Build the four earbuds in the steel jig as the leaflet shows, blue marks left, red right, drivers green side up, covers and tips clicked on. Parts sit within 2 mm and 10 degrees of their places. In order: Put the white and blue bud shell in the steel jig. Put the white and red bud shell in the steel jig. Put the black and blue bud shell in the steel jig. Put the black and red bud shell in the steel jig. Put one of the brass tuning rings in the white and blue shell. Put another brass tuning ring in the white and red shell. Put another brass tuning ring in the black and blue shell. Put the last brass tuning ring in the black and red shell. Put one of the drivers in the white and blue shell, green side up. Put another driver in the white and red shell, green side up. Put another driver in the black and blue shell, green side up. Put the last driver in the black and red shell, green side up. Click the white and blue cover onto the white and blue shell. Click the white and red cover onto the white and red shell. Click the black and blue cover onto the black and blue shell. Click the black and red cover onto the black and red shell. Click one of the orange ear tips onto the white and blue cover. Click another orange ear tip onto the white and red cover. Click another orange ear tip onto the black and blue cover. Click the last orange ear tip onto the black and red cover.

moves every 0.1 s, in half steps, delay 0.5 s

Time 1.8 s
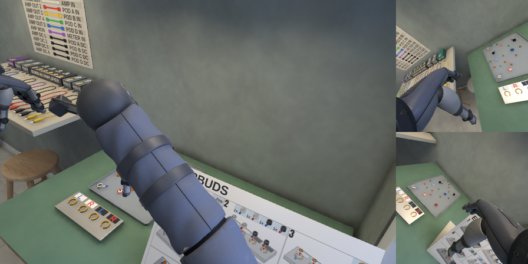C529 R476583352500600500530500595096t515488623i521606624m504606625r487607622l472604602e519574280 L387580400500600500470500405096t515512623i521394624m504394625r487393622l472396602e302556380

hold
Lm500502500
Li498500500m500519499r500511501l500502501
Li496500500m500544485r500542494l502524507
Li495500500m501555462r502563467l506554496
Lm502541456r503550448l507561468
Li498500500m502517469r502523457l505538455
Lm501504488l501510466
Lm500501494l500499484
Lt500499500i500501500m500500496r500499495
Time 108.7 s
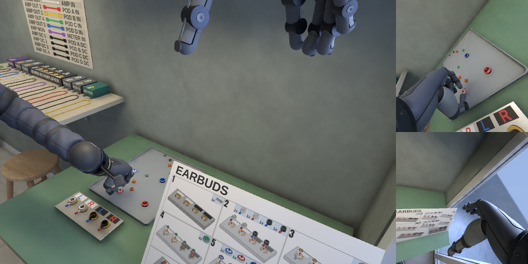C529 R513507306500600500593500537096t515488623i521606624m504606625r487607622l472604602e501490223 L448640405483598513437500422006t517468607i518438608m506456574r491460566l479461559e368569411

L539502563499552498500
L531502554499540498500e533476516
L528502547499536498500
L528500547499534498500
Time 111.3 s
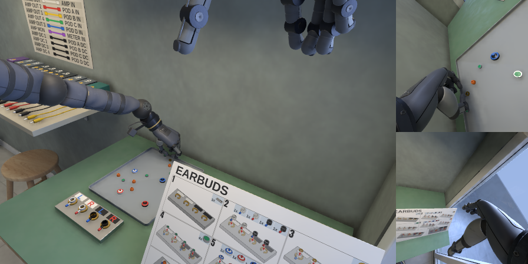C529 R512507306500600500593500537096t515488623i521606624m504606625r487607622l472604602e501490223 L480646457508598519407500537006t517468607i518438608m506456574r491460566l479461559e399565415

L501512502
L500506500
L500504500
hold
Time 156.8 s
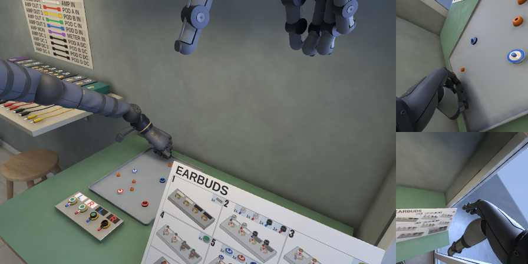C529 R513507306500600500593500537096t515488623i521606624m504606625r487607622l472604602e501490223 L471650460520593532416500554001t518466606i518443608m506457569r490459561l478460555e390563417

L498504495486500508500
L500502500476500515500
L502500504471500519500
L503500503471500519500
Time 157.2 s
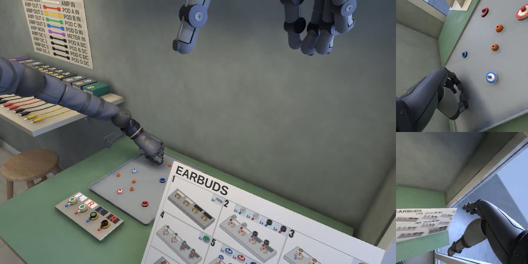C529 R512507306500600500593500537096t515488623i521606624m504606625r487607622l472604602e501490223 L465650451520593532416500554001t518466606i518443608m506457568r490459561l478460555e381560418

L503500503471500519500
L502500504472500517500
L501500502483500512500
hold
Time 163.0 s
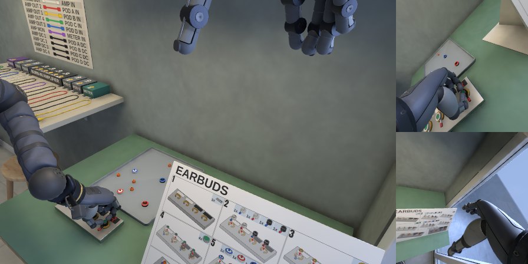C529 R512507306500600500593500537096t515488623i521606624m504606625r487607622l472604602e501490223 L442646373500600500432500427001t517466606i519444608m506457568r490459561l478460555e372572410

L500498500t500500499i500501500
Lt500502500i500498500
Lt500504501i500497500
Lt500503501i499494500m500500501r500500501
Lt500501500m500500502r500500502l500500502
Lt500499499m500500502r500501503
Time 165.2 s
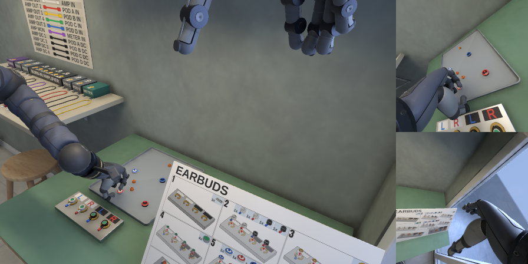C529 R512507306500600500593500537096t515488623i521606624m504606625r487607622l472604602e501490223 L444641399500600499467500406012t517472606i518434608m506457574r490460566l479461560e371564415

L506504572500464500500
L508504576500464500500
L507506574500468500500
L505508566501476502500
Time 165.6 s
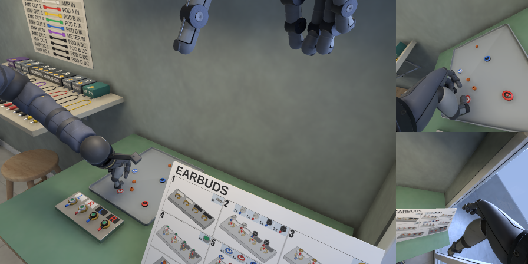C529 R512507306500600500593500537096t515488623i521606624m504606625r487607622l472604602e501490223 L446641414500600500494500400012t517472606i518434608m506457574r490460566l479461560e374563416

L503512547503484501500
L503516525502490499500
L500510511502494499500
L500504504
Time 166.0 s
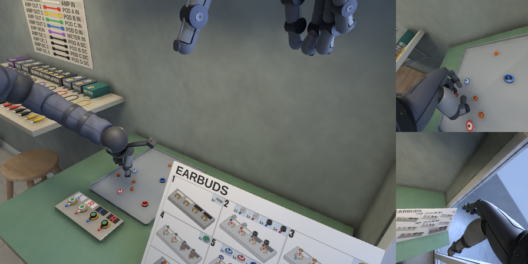C529 R512507306500600500593500537096t515488623i521606624m504606625r487607622l472604602e501490223 L447643429500600499520499402012t517472606i518434608m506457574r490460566l479461560e377565415

L500502500
L502502499500500500500
hold
hold
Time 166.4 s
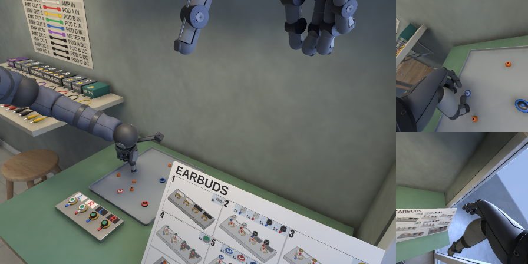C529 R512507306500600500593500537096t515488623i521606624m504606625r487607622l472604602e501490223 L448645436500600500529500404012t517472606i518434608m506457574r490460566l479461560e380567414

hold
L501506497
L503512497
L501520497
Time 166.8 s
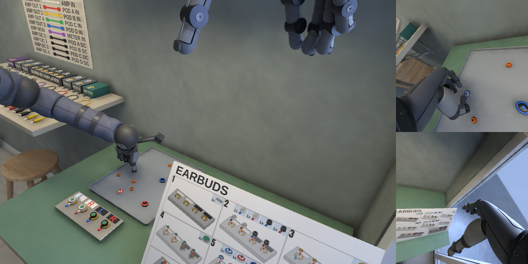C529 R512507306500600500593500537096t515488623i521606624m504606625r487607622l472604602e501490223 L448646437500600500529500404012t517472606i518434608m506457574r490460566l479461560e380568414

L500522500
L499520498
L499514498
L500508500
hold
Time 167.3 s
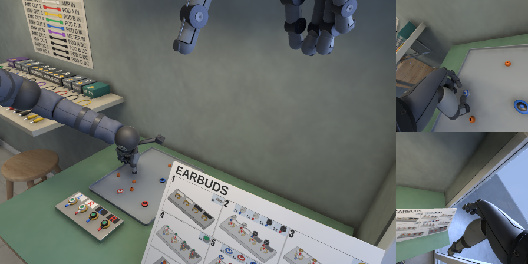C529 R512507306500600500593500537096t515488623i521606624m504606625r487607622l472604602e501490223 L448648436500600500529500404012t517472606i518434608m506457574r490460566l479461560e381569413

hold
hold
Lt500495500i500505500
hold
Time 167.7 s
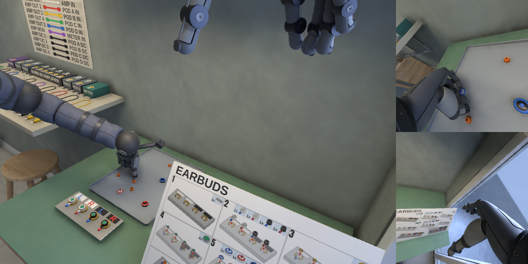C529 R512507306500600500593500537096t515488623i521606624m504606625r487607622l472604602e501490223 L448651436500600500529500404012t517472606i518434608m506457574r490460566l479461560e382571412

Li500505500
Lt500502500i500501500
Lt500500498i500503498m500500499r500500499l500500499
Lt501498498i501504498m500500497r500500497l500500497
Lt501496498i501504498
Lt500496499m500500497r500500497l501500497
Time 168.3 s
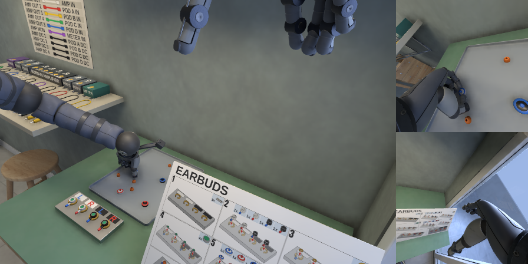C529 R512507306500600500593500537096t515488623i521606624m504606625r487607622l472604602e501490223 L448651436500600500529500404007t517469607i518437608m507457574r490460566l479461560e382571412

Li501505498m500500497r500500497l501499498
Lm500500497l500499498
Lm500500497r500500497l500500498
Lm500500497l500500498
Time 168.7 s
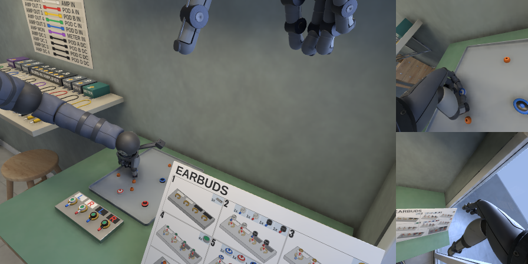C529 R512507306500600500593500537096t515488623i521606624m504606625r487607622l472604602e501490223 L448651436500600500529500404007t518470606i518438608m507457572r490460564l479461558e382571412

hold
Lm500499498r499499499l500499498
hold
L500494500
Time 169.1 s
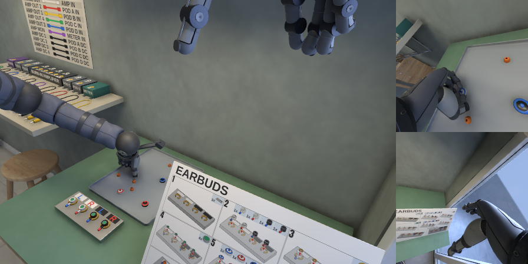C529 R512507306500600500593500537096t515488623i521606624m504606625r487607622l472604602e501490223 L448651436500600500529500404007t518469607i518438608m507457568r491460561l479460555e382571412

L500480500r500499499
L495464494e489476514
L483452481
L468454462
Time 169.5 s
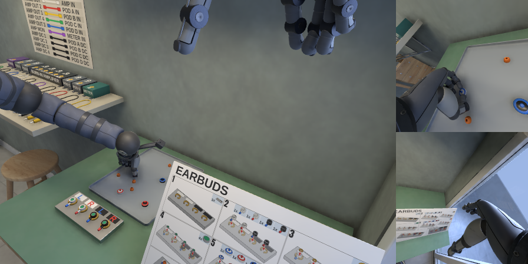C529 R512507306500600500593500537096t515488623i521606624m504606625r487607622l472604602e501490223 L448651436500600500529500404007t518469607i518438608m507456565r490460559l479459553e382571412

L449468440
L436484426
L432492421
L432496421
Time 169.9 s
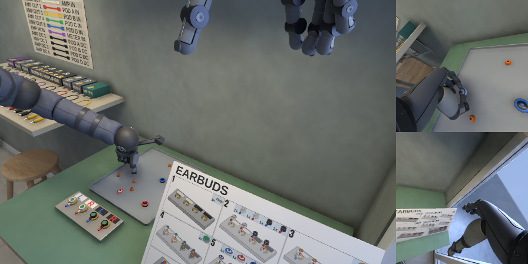C529 R513507306500600500593500537096t515488623i521606624m504606625r487607622l472604602e501490223 L448646435500600500529500404008t518469607i518438608m507456565r490459558l479459552e381568414

L432498421
L432498421e476486500
L432498421
L437500427
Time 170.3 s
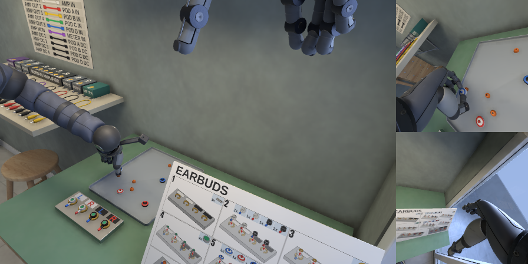C529 R512507306500600500593500537096t515488623i521606624m504606625r487607622l472604602e501490223 L436640422500600501529501404008t518469607i518438608m507456565r490459558l479459552e372562416

L446502439
L462506454
L476512471
L489514485
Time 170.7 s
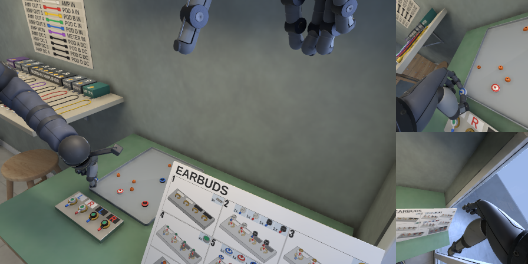C529 R512507306500600500593500537096t515488623i521606624m504606625r487607622l472604602e501490223 L422639405500600501529500404008t518469607i518438608m507456565r490459558l479459552e366559416

L496510495
L500504500
hold
hold
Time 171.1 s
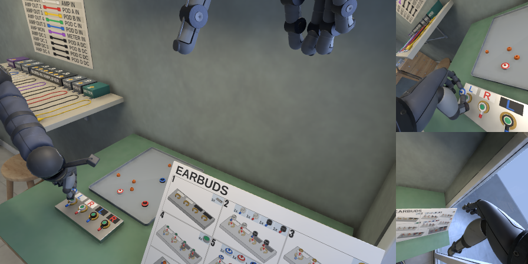C529 R512507306500600500593500537096t515488623i521606624m504606625r487607622l472604602e501490223 L411640393500600501529500404008t518469607i518438608m507456565r490459558l479459552e362560414

hold
hold
hold
hold
hold
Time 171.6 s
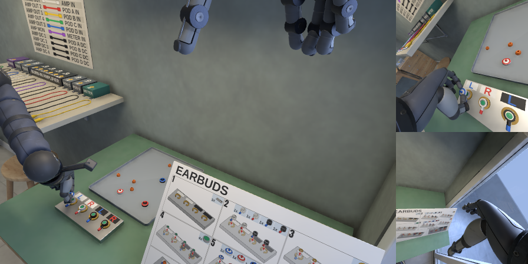C529 R512507306500600500593500537096t515488623i521606624m504606625r487607622l472604602e501490223 L410642392500600500529500404008t518469607i518438608m507456565r490459558l479459552e362562413

L500508500
L502514499
L501514497
L499510498
L498508501
L500506500
hold
L500502500
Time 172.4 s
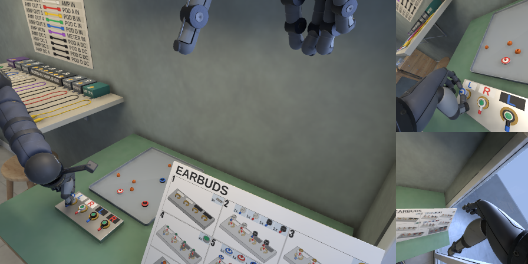C529 R512507306500600500593500537096t515488623i521606624m504606625r487607622l472604602e501490223 L411644392500600500529500404008t518469607i518438608m507456565r490459558l479459552e362563413

hold
hold
hold
Lt501493496i501507497r500499500
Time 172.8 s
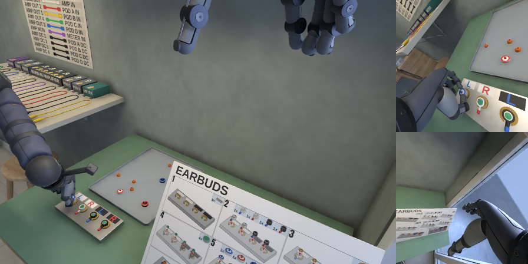C529 R512507306500600500593500537096t515488623i521606624m504606625r487607622l472604602e501490223 L411645392500600500529500404008t518469607i518438608m507456565r490459558l479459552e362564412

Lt501489494i501510495
L500502500m500500499r500499499
L500504500t501488494i502512494r500499498l500499499
L499506498m500499498
L499508498
L499510498
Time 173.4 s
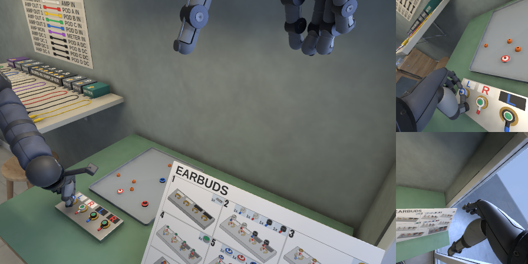C529 R512507306500600500593500537096t515488623i521606624m504606625r487607622l472604602e501490223 L411645392500600500529500404007t518469607i518438608m507456565r490458558l479459552e362564412

L499514498
L499516498
L500516500
hold
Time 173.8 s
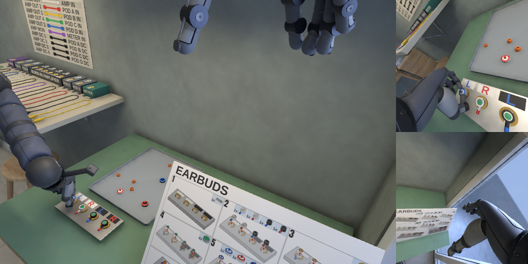C529 R512507306500600500593500537096t515488623i521606624m504606625r487607622l472604602e501490223 L411646392500600501529501404008t518469606i518438608m507455563r490457556l478458551e362564412

hold
L498506501
L498500501
hold
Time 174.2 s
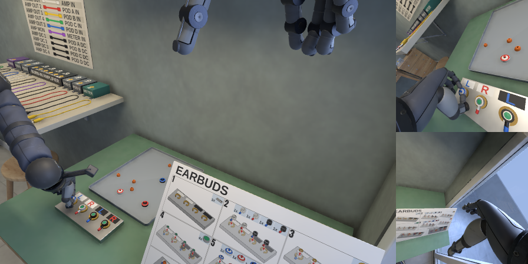C529 R512507305500600500593500537096t515488623i521606624m504606625r487607622l472604602e501490223 L411646392500600501529501404008t518469606i518437608m507455563r490457556l478458551e362565412

hold
hold
hold
L500500500t501491496i502510495
